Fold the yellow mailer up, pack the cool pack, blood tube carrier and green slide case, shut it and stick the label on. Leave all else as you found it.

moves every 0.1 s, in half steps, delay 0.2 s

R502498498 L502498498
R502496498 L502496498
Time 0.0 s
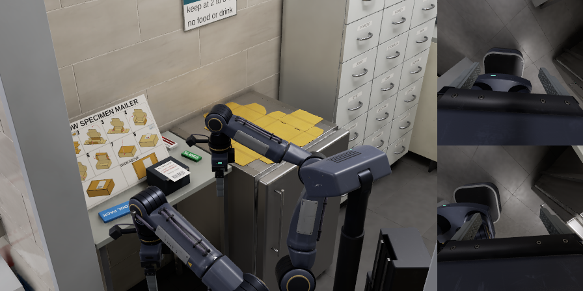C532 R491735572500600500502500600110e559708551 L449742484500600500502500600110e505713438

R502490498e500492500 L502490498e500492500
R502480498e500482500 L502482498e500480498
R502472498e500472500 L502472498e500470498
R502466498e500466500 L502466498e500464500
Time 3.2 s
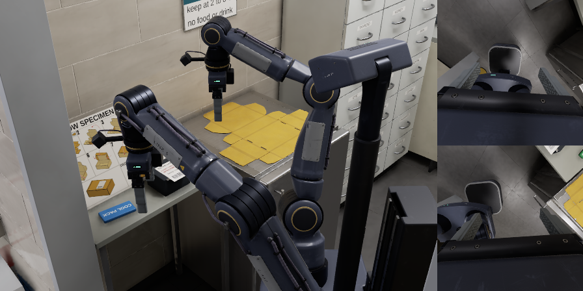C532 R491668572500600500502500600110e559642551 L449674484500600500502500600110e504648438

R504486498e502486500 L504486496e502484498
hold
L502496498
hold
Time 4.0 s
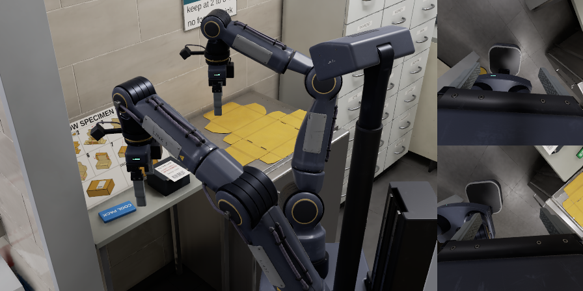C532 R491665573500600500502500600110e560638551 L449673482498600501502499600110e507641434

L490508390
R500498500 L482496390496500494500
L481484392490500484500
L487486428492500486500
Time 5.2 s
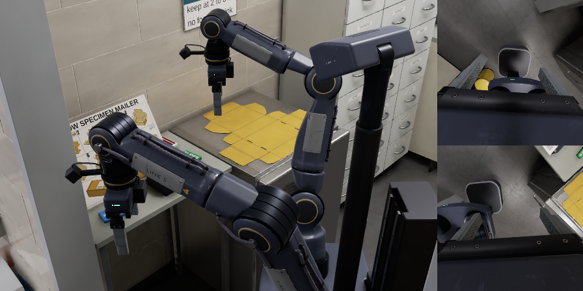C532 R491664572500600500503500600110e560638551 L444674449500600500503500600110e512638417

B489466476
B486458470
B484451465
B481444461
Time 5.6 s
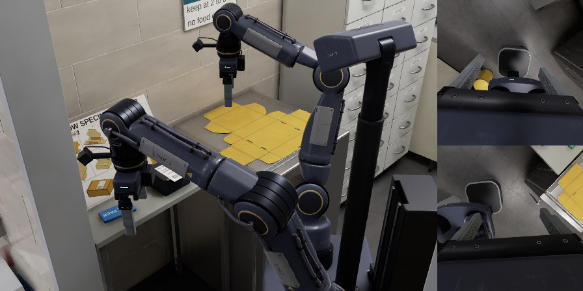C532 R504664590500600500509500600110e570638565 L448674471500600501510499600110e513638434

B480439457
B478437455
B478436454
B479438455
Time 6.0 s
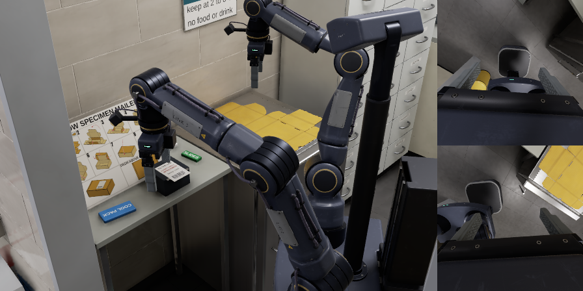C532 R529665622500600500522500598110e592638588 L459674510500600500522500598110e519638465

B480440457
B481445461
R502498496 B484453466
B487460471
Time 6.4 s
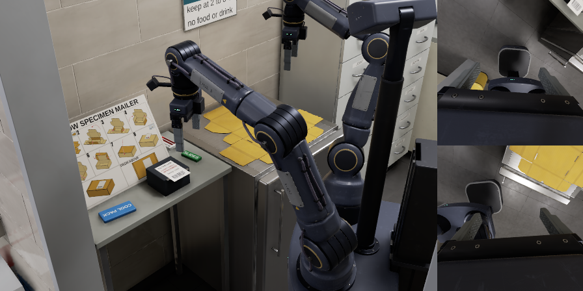C532 R559665651500600500534500594110e616638608 L475673549500600500534500594110e528638496

B490470478
B493479486
B497489493
B500494496
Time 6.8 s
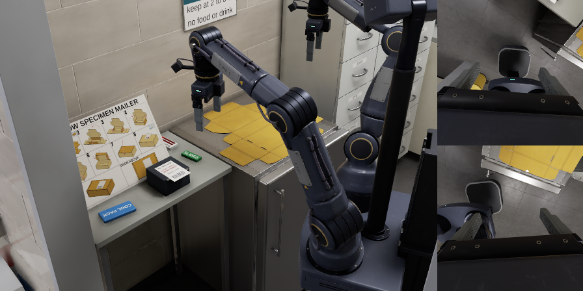C532 R576665664500600500541500591110e631638618 L486674568500600500541500591110e535638511

B501489492
B502477485
B503465478
B503456472
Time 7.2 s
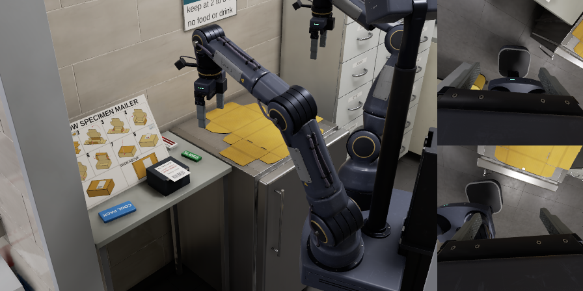C532 R580664668500600500543500590110e635638622 L487674574500600501543499590110e536638518

B503448466
B504443462
B504437458
B504433456
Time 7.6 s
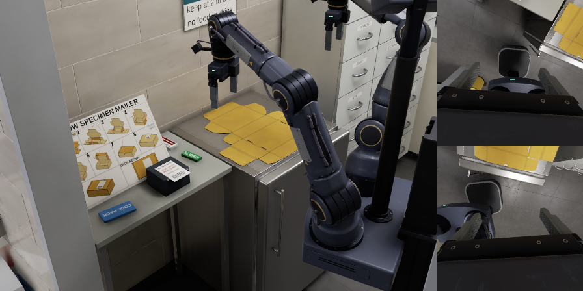C532 R601664690500600500552500586110e650638638 L499674606500600501552499586110e542638545

B504432455
B504433456
B503436458
B503442462
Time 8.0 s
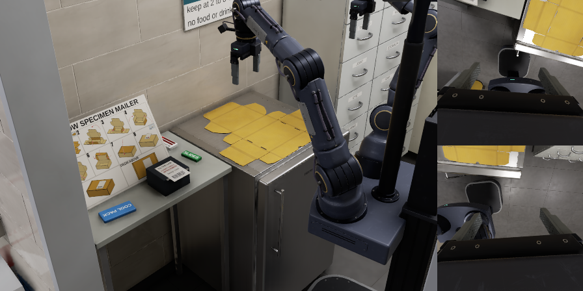C532 R632665716500600500563500578110e673638658 L520674647500600500563500578110e553638580

B503448465
B503455470
B503465477
B503475484
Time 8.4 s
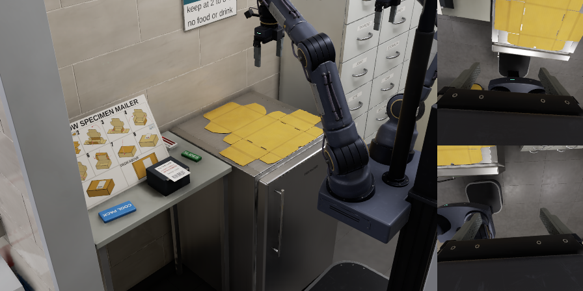C532 R658665733500600500570500571110e693638671 L540673676500600500571500571110e566638606

B501487491
hold
hold
hold
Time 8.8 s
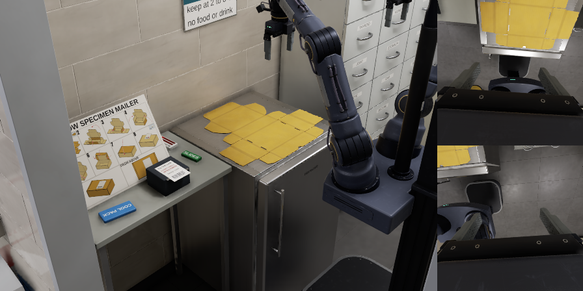C532 R667665738500600500573500569110e699638675 L546674685500600500573500569110e570638613

hold
hold
hold
hold
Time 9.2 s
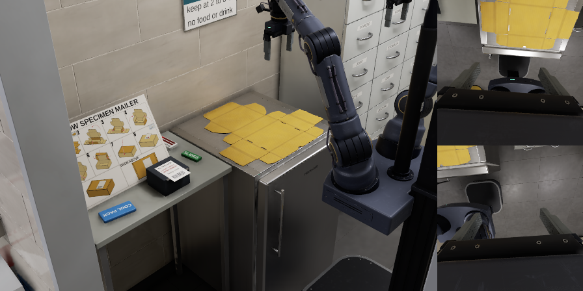C532 R666665738500600500573500569110e699638675 L546674684500600500573500569110e570638613

hold
hold
R466528504496488502500 L478538502502516500500
R434556509494476506500 L454578509502532498500
R418570513492472508500 L442596513502536498500
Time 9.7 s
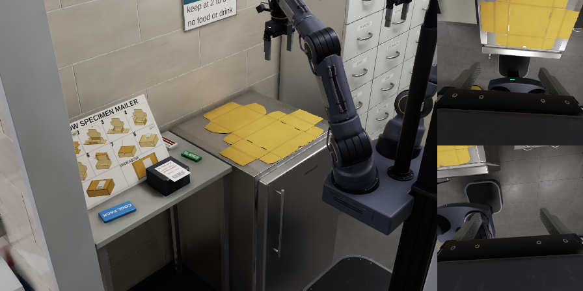C532 R666665738500600500572501569110e698638675 L546674684500600501574500568110e569638613

R418568511494472508474 L446594513504536500460
R420566511494472508500 L448592513504538500460
R422564509494472510500 L448592513502538500460
R422566509494474510500 L446592513502536500500
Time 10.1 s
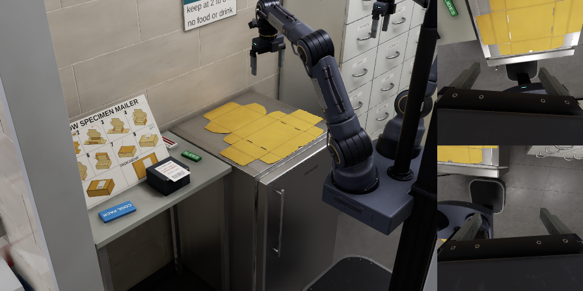C532 R648680741495600493556508583110e692637682 L534695688501600502589498545110e563641615

R420568509494472510500 L444594515502536500460
R420566509496472510500 L446590517502536500460
R420566509496472510500 L448590519502536502460
R420566507496472512500 L446592517502538502460
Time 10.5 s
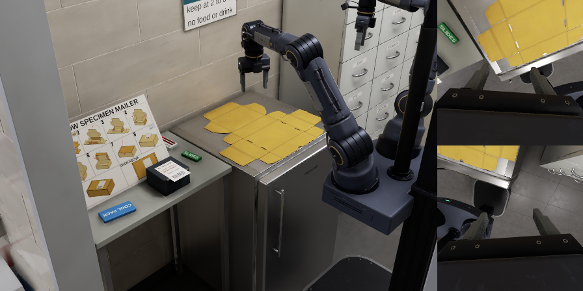C532 R631695744491599487536516592084e683637690 L522715691503600502598497519061e555648621

R420566505498472512500 L446592519500538502500
R418566505498472512500 L448592519500536502500
R418566505498472512500 L448592519500536504500
R420564503498472514500 L448590519500536504500
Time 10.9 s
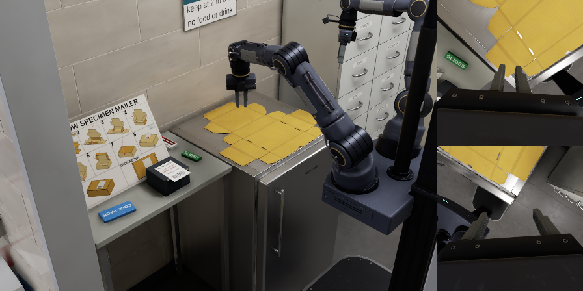C532 R613710745486597482514520597084e671640700 L510736696503600502600497490014e545659629

R418566501498472514500 L448594519500538502500
R418566497500472514500 L448594519500538502500
R418564495502472514500 L452588517498534504500
R418564491502470514500 L472554510500520504500
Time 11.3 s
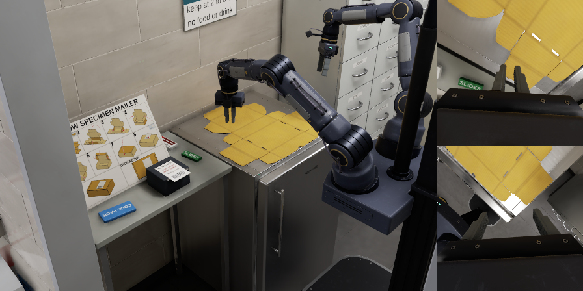C532 R595725746482595476492523597084e660646710 L499756700502600501593499464014e537674637

R418562489502472514500
R420560485504472514500 L500496498
R420560481506472512500 L502496498500500500500
R416562477508470512500
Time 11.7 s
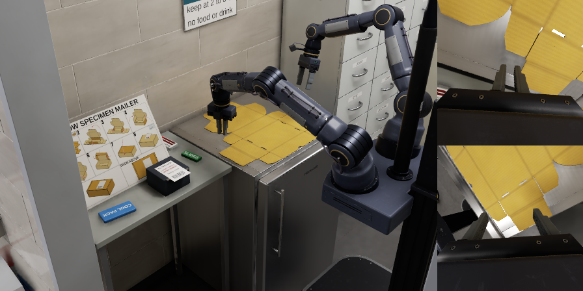C532 R577739744478594473469520593084e647655718 L493766702500600500588500452014e535681640

R416560475508472512500
R418560471510472512500
R420560471512472512500
R422558471512472510500
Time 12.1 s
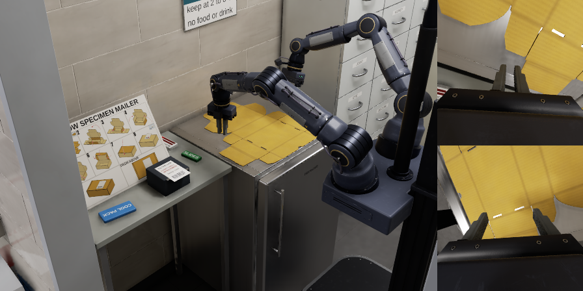C532 R558752740476593473448511585084e634666721 L493766702500600500588500452014e535681640

R428556473512474508500
R458534483508486504500
R488510494504496502500
R502498498
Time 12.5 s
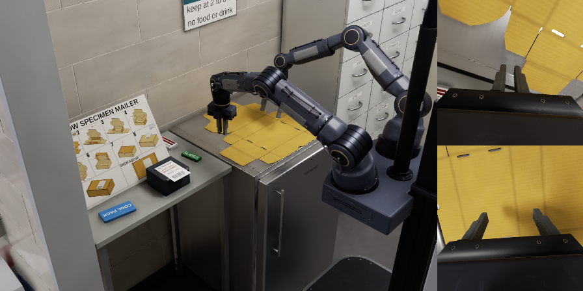C532 R542765734476594476432501573084e622676721 L493766702500600500588500452014e535681640

hold
hold
hold
hold
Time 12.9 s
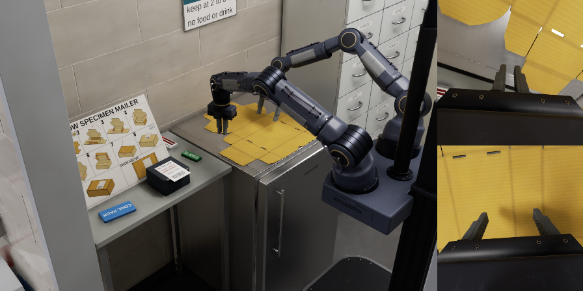C532 R542765733475594477431500573084e622676721 L493766702500600500588500452014e535681640

R504496498 L504498498
hold
L502496498
hold
hold
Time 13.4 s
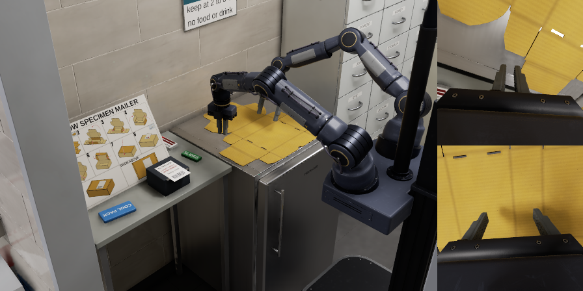C532 R542765733475594477431500573084e622675721 L494766702500600500588500452014e535680640

R500538498 L502540496
R500572496500498500500 L500576494
R500564496 L500572494
R500532498 L502540498
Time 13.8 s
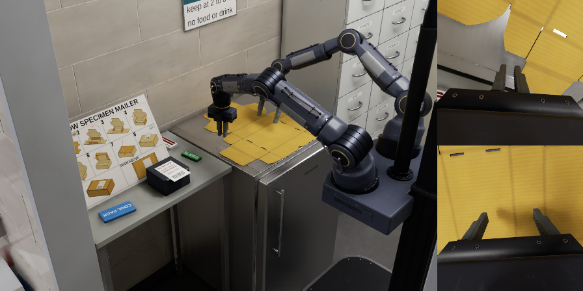C532 R542773733476594476431501572084e620680722 L493774701500600500588500452014e534684641

R502514498 L506516498
R502512498 L506506500
R502516498 L508504502
R500520498 L510504506
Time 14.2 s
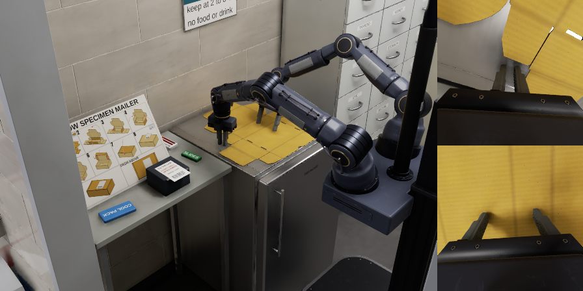C532 R542777733475594476431500572084e619682723 L493779701500600500588500452014e533687642

R500522498 L514504510
L516502514
L514498512
L508492508
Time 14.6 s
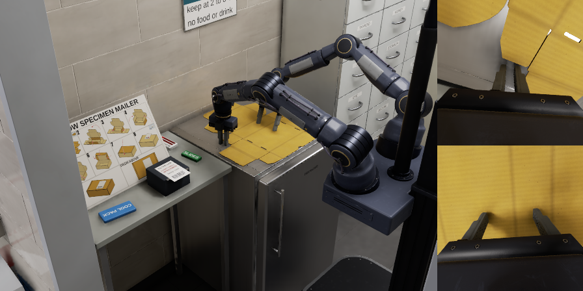C532 R542777733475594476431500572084e619683723 L495779702500600500588500452014e534687643

L508484508
L510476510
L514470512
L518466516
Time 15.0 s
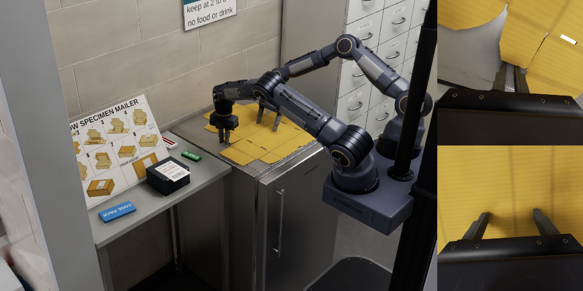C532 R542777733475594476431500572084e619683723 L495777702499600499588500452014e534686643

L522466520
L526468524
L530470528
L534476532
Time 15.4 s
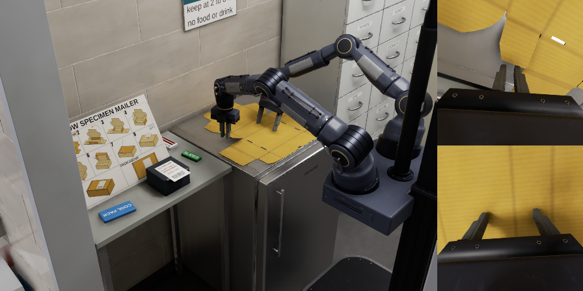C532 R541777733476594477431500572084e619683723 L497769704499600499588500452014e536683643

L536482534
L541490537
L540498535
L541504537
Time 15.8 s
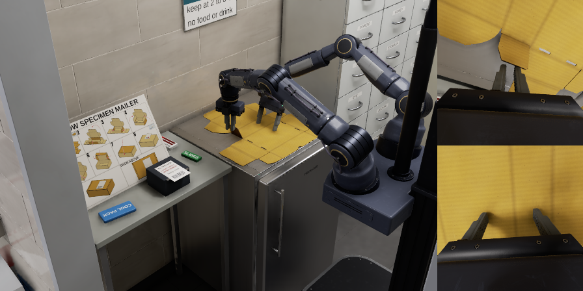C532 R542777733475594476431500572084e619683723 L504765711500600500588500452014e540681646

L540512535
L536516534
L530526528
L526532524
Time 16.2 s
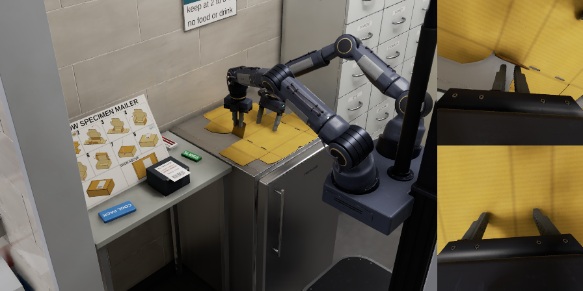C532 R542777733475594476431500572084e619683723 L512767718500600500588500452014e543684651

L520540518
L514542512
L508530506
L502506502
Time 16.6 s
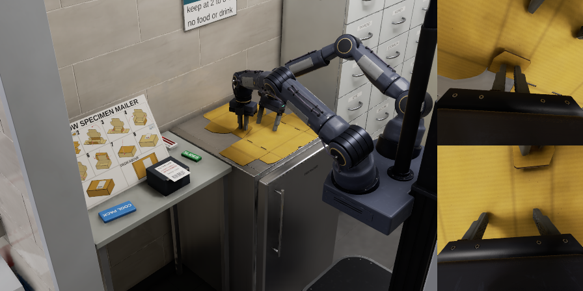C532 R541777733475594476431500572084e619683723 L516775723500600500588500452014e545689656

L500460500
L504418498
L524408480500504500500
L549434457500508500500
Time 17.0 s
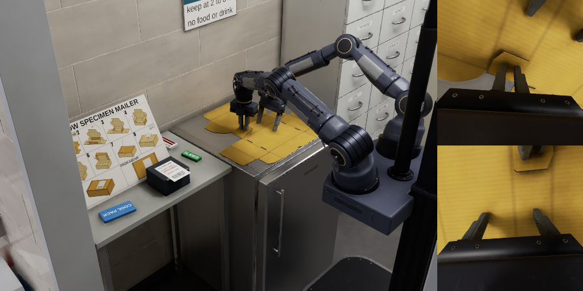C532 R541777733475594476431500572084e619683723 L517768723500600500588500452014e546685654

L567466441500510500500
L577492433500512500500
L581504427498514500500
L583506427498516500500
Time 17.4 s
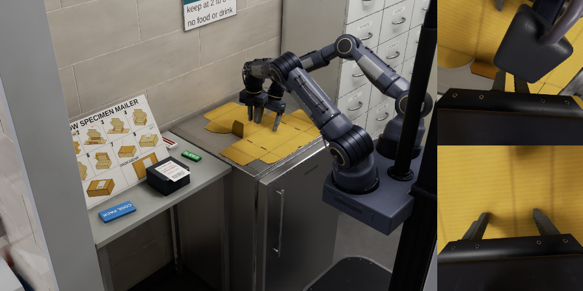C532 R541777733475594476431500572084e619683723 L530760712500600501584501446014e549667644

L585506427500516498500
L583506427500514498500
L583506427498514500500
L577504433498514500500
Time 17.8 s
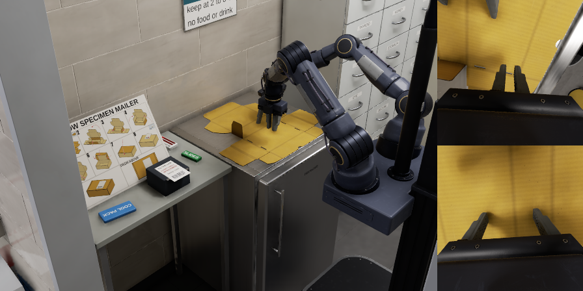C532 R541777733475594476431500572084e619683723 L548761696500600501578501437014e554655634

L547502457
L516500484
hold
L500500500
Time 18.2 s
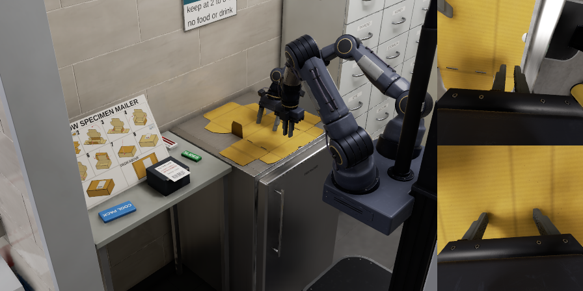C532 R541777733475594476431500572084e619683723 L559761687499600500574501432014e558650630

L506502494
L532514472500506500500
L557530451500510500500
L551558455500510500500
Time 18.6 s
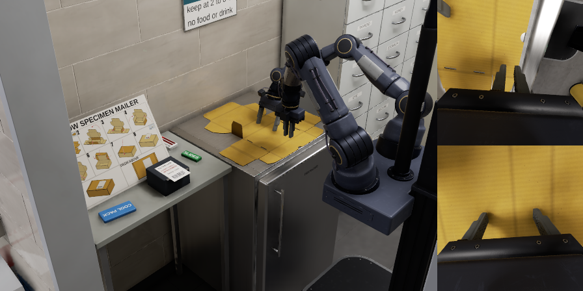C532 R541777733475594476431500572084e619683723 L562763685500600500572500431014e559649629

L532582472
L512570490
L502542498
L498520500
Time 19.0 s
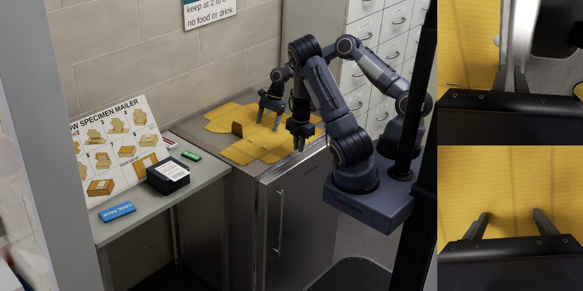C532 R541777733475594476431500572084e619683723 L570777678500600500569500428014e561653637

L498508500
L496502504
L494500506
L492498508
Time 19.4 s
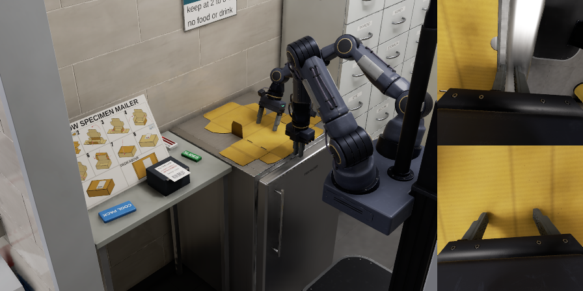C532 R541777733475594476431500572084e619683723 L569780679500600500569500428014e560654639

L490498510
L492494508
L492488508
L490480508
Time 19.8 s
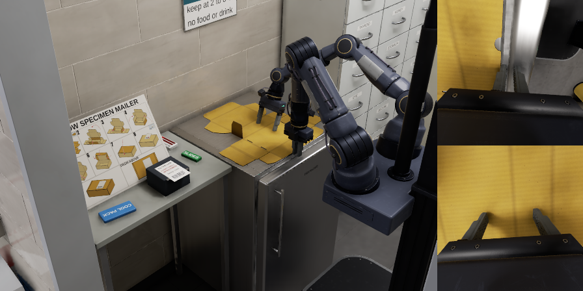C532 R541777733475594476431500572084e619683723 L568779680501600499569499428013e559655639

L490470510504500502500
L488464512
L488466514
L486464518
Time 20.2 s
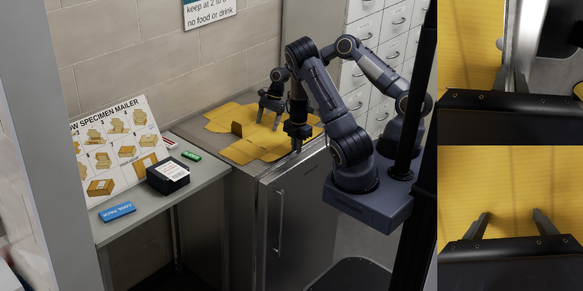C532 R541777733475594477431500573084e619683723 L567775681500600499569499428013e559653636

L482462524
L480464526
L476468530
L472474534
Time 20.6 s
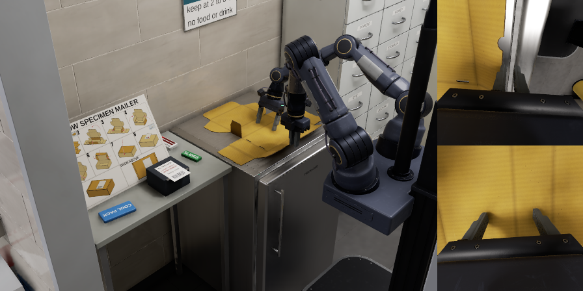C532 R541777734475594477431500573083e619683723 L564768683501600498569498428013e558651632

L467484538
L461498547
L455514551
L455532553
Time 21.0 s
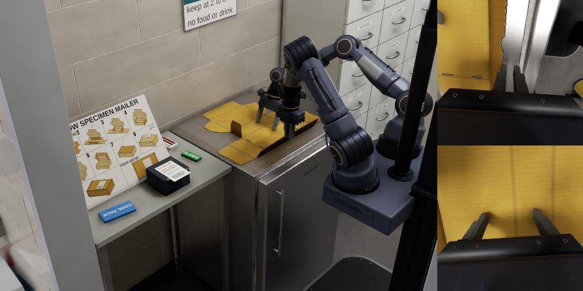C532 R541777734475594477431500573083e619684723 L558762690500600499569499428012e556652632

L457532547
L465540538
L472550528
L484538514
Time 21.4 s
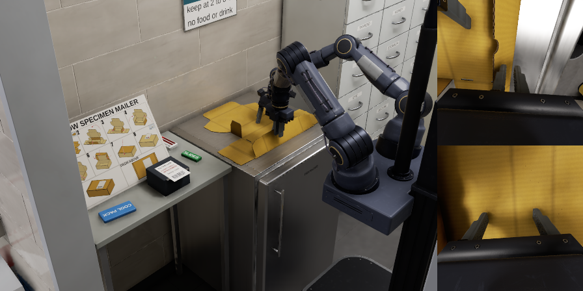C532 R541777734475594476431500573083e619683723 L549770700500600500569500428014e552661640

L492522506
L494480504
L494438496500500500540
L492422474506500504540
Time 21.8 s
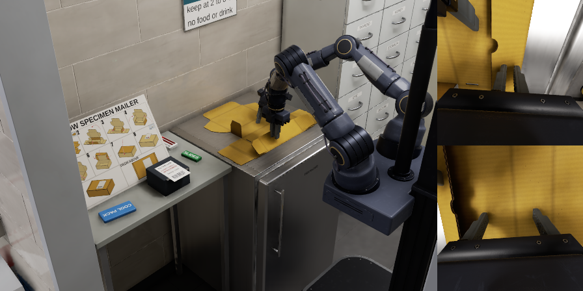C532 R541777734475594476431500573083e619684723 L548770701500600499569499428013e551662641

L493438438508500508540
L493472410510500510540
L493498396512500512539
L493510394512500512500
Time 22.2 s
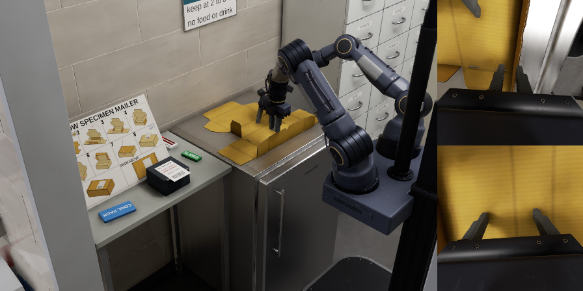C532 R541777734475594476431500573083e619683723 L546759690495600505569507428035e554651627

L491510392512500512500
L491510392512500512500
L493510400510500512500
L497508438506500506500
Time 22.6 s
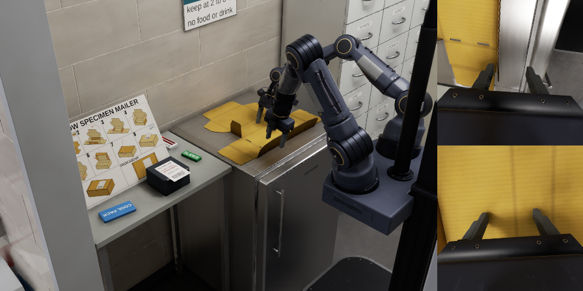C532 R541777734475594476431500573083e619683723 L544761667486598515568520429060e559642610

L500502478502500502500
L500500498
hold
hold
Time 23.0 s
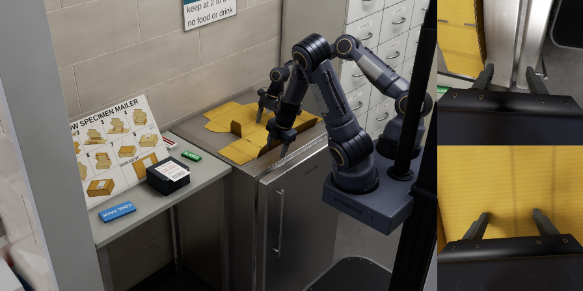C532 R541777734475594477431500573083e619683723 L544762659483597518567524430060e561640605

hold
L494522504
L486546510500502500500
L480556510
L478550512500502500500
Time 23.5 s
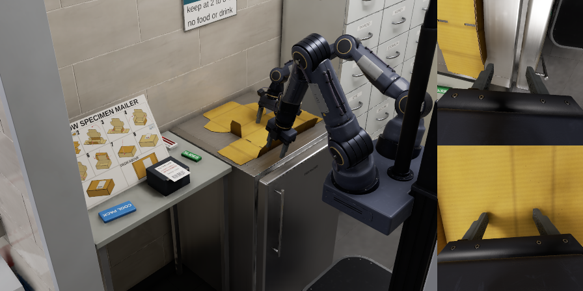C532 R541777734475594477431500573083e619683723 L543765660483597518567524430060e559642611

L472528526
L465504540
L467490548
L475488554
